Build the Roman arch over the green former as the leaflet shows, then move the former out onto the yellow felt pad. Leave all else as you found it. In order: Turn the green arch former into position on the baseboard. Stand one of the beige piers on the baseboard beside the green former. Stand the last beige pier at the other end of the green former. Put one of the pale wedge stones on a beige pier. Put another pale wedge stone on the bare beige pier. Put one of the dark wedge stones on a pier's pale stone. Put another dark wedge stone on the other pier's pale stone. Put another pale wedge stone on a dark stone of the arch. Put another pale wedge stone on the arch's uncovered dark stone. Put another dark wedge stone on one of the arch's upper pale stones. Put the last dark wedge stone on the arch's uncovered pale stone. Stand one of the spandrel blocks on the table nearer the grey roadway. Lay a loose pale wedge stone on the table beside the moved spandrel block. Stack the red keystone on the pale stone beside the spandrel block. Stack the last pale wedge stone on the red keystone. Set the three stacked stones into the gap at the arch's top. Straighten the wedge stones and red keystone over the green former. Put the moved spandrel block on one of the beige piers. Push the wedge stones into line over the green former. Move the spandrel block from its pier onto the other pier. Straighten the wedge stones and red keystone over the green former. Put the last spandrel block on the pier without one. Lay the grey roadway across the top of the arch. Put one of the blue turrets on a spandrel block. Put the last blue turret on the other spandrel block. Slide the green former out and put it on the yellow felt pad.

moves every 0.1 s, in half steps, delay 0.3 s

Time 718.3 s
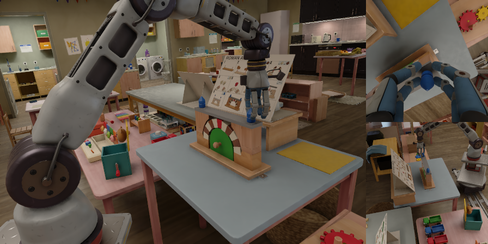C518 R559559448501600500499500400020t519482647i518517647m482520647r482480647e482471399

Rm500470486r500530486
hold
hold
Rr500531486
Rm500469486
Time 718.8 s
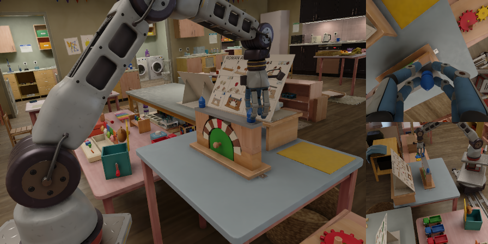C518 R559559448501600500499500400020t519482647i518517647m482520647r482481647e482471399

hold
Rr500531485
Rt500497500i500503500m500471486r500529486
Rt500494500i500507500m500475487r500525487
Rt500491500i500510500m500479489r500520489
